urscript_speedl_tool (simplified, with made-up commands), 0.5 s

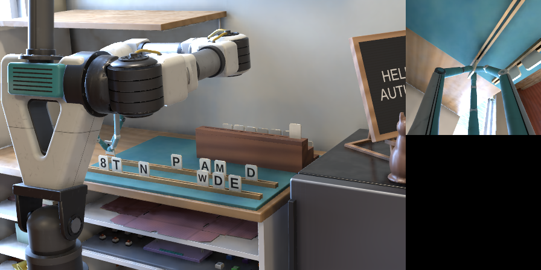R -302 555 1921, -17 94 29, -51 17 -84, 0, tips 0 -7 199, 3 4 199, -5 4 198. Base. Camera 615, -1 27 96, 100 5 0

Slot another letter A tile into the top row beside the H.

speedl(in_tool([0.063, 0.017, -0.157, 0.13, 0.16, -0.71]), a=5)
rq_move(234)
set_thumb([0.000, 0.000, 0.000])
set_index([0.000, 0.000, 0.000])
set_middle([0.000, 0.000, 0.000])
set_base([0.000, 0.000, 0.000])
